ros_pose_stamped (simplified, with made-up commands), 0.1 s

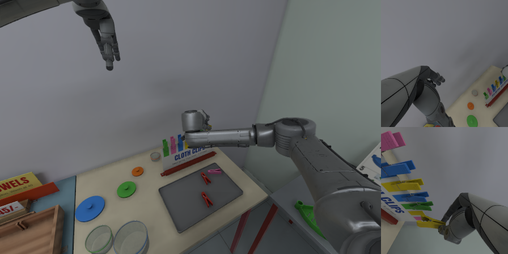R 763 -344 278, 9 -72 -69, 99 -2 15, 0, tips 17 41 132, 18 61 134, 7 49 68, -11 46 60. L 676 20 638, 0 0 -100, -100 0 0, 104, tips 9 10 133, 25 -112 135, 7 -113 135, -11 -113 131. Base. Camera 141 -30 736, 79 -27 -56, -32 -95 0
right_pose: {position: {x: 0.7633, y: -0.3437, z: 0.2777}, orientation: {x: 0.677, y: 0.621, z: -0.230, w: 0.323}}
right_gripper: {position: 0.0000}
right_thumb: {thumb_x: 0.0172, thumb_y: 0.0410, thumb_z: 0.1319}
right_index: {index_x: 0.0177, index_y: 0.0611, index_z: 0.1338}
right_middle: {middle_x: 0.0074, middle_y: 0.0487, middle_z: 0.0679}
right_ring: {ring_x: -0.0110, ring_y: 0.0465, ring_z: 0.0598}
left_pose: {position: {x: 0.6762, y: 0.0201, z: 0.6382}, orientation: {x: -0.707, y: 0.707, z: 0.001, w: 0.000}}
left_gripper: {position: 0.1037}
left_thumb: {thumb_x: 0.0088, thumb_y: 0.0099, thumb_z: 0.1331}
left_index: {index_x: 0.0249, index_y: -0.1124, index_z: 0.1348}
left_middle: {middle_x: 0.0065, middle_y: -0.1126, middle_z: 0.1353}
left_ring: {ring_x: -0.0113, ring_y: -0.1132, ring_z: 0.1313}
base: {forward: 0.0000, left: 0.0000, turn_left: 0.000}

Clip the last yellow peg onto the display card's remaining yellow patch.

right_pose: {position: {x: 0.7931, y: -0.3543, z: 0.2765}, orientation: {x: 0.620, y: 0.650, z: -0.269, w: 0.348}}
right_thumb: {thumb_x: 0.0222, thumb_y: 0.0750, thumb_z: 0.1138}
right_index: {index_x: 0.0249, index_y: 0.0274, index_z: 0.1139}
right_middle: {middle_x: 0.0074, middle_y: 0.0487, middle_z: 0.0680}
right_ring: {ring_x: -0.0110, ring_y: 0.0462, ring_z: 0.0596}
left_pose: {position: {x: 0.6763, y: 0.0203, z: 0.6382}, orientation: {x: -0.707, y: 0.707, z: 0.001, w: 0.000}}
base: {forward: 0.0001, left: 0.0000, turn_left: 0.000}
